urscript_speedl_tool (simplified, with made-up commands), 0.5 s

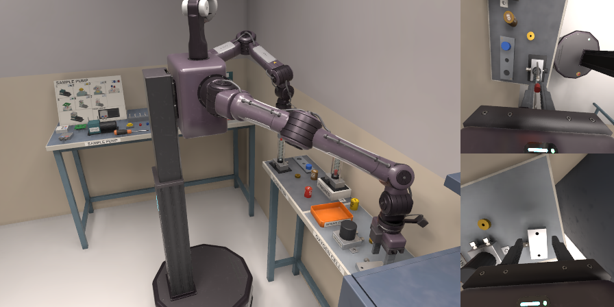R 442 754 739, 0 100 0, 6 0 -100, 60. L 225 633 1395, -1 100 0, -94 -1 -33, 13. Base. Camera 805, -1 46 89, 100 2 0

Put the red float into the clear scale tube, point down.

right: speedl(in_tool([0.000, 0.000, 0.000, 0.00, 0.00, 0.00]), a=5)
right: rq_move(116)
left: speedl(in_tool([0.000, 0.001, 0.021, 0.00, 0.00, 0.00]), a=5)
left: rq_move(202)
set_base([0.000, 0.000, 0.000])
